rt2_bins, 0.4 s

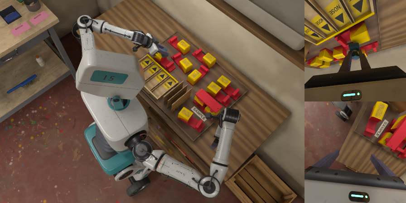R 421 -341 193, 0 0 -100, 87 50 0, 128. L 521 278 130, 63 -12 -77, 20 98 0, 28. Base. Camera -70 -527 1458, 23 38 -90, 84 -54 -2

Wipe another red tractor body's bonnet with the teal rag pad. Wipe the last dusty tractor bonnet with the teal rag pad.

0 128 128 128 128 128 128 0 161 77 138 128 128 128 207 128 128 128
